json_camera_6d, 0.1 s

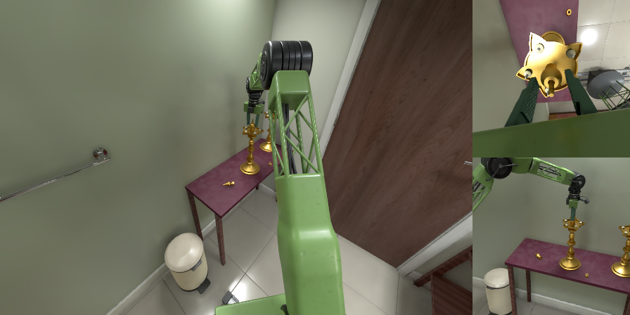R 103 -206 1060, 0 81 58, 84 32 -44, 48. Base. Head -9 35. Camera 1504, 0 -81 -58
{"arm": {"position": [0.103, -0.206, 1.060], "rotation": [0.540, -0.487, 0.686, 0.842, 0.316, -0.438], "gripper": 0.048}, "base": [0.000, 0.000, 0.000], "head": [-0.150, 0.619]}

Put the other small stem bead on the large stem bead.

{"arm": {"position": [0.104, -0.239, 1.036], "rotation": [0.536, -0.520, 0.665, 0.844, 0.334, -0.420], "gripper": 0.048}, "base": [0.000, 0.000, 0.000], "head": [-0.148, 0.620]}
